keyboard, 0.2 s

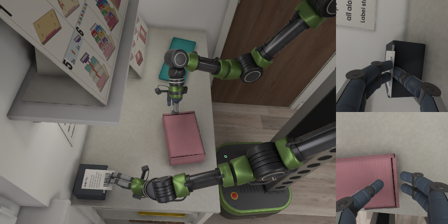R 80 889 616, -3 100 -1, -16 0 99, 28, tips 0 -23 145, 12 22 147, -12 22 146. L -153 947 306, -94 17 29, 17 99 -1, 0, tips 0 7 144, 12 -6 146, -12 -7 147. Base. Camera 1823, 6 83 55, 100 -7 0

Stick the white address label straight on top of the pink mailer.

L> d3 r10
